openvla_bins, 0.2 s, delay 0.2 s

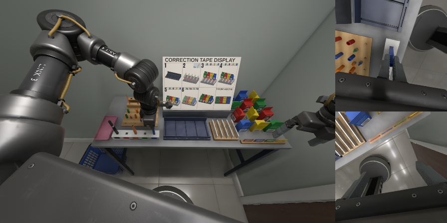R 478 102 422, 0 65 76, 96 21 -18, 110. L -76 72 570, 0 65 76, -2 76 -65, 9. Camera 597, 0 -65 -76

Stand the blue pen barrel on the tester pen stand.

128 128 128 128 128 128 255 128 130 131 128 128 128 0
